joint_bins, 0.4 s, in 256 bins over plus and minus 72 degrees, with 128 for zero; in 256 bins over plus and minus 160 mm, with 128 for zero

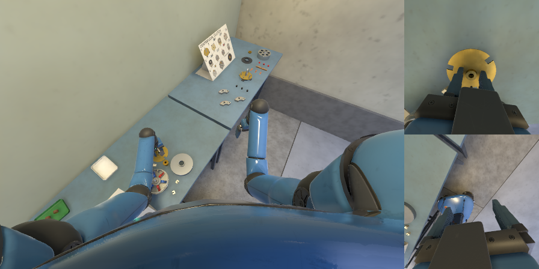R joints 15 11 104 0 -115 -15, 475 -324 179, 0 0 -100, 0 -100 0, 94. L joints -2 15 70 0 -85 26, 520 201 18, 0 0 -100, 41 -91 0, 39. Torso joints 845. Base. Camera 96 -11 895, 50 -8 -86, -17 -99 0

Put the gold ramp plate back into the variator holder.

128 128 128 128 128 128 255 128 128 128 128 128 128 34 128 128 128 128
